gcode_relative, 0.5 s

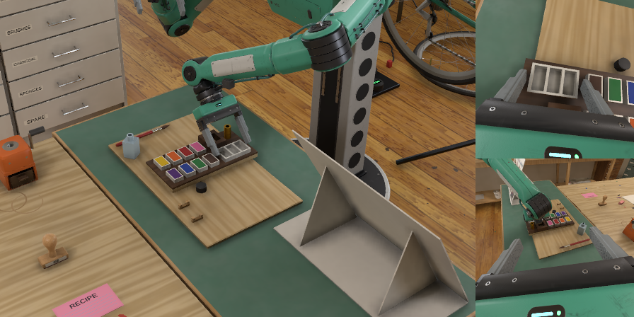R 528 -126 1075, 42 86 -31, 91 -37 19, 110. L 591 247 850, 6 69 -73, 100 -9 0, 89. Camera 1593 1439 1975, -52 -61 -60, -76 65 0

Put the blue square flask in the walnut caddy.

T1 G91 G1 X0.0 Y-0.1 Z0.0
T2 G91 G1 X5.0 Y-9.0 Z16.2 A0.1 B0.1 C-2.0 S86.1
